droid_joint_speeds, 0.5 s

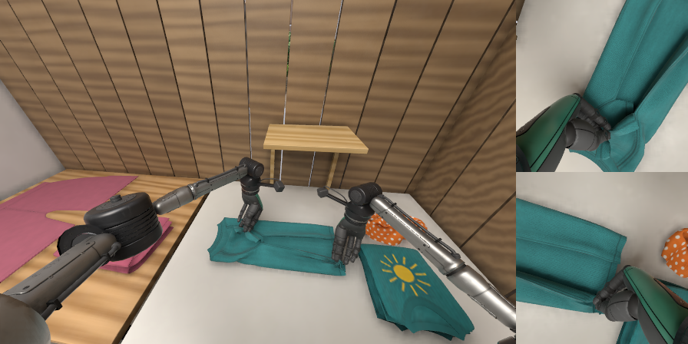R joints 50 33 -44 84 56 -103 54, 471 -170 838, -64 24 -73, 68 -25 -69, 0, tips 14 45 124, 21 48 125, 5 53 125, -13 47 121, -28 49 109. L joints 76 18 -76 58 72 -93 14, 525 118 855, -64 28 -72, -66 29 70, 0, tips 15 -40 125, 22 -52 126, 4 -49 125, -12 -47 122, -28 -49 109. Torso joints 268. Base. Camera 136 14 1343, 83 13 -54, 15 -99 -2

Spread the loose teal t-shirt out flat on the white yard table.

[0.02, -0.03, 0.00, -0.07, 0.02, -0.01, 0.00, 1.00, 0.000, 0.000, 0.000, 0.000, 0.000, 0.000, 0.000, 0.000, 0.000, 0.000, 0.000, 0.000, 0.000, 0.000, 0.000, 0.00, -0.09, -0.01, -0.17, 0.00, 0.01, -0.11, 1.00, 0.000, 0.000, 0.000, 0.000, 0.000, 0.000, 0.000, 0.000, 0.000, 0.000, 0.000, 0.000, 0.000, 0.000, 0.000, 0.000, 0.000, 0.000, 0.000]
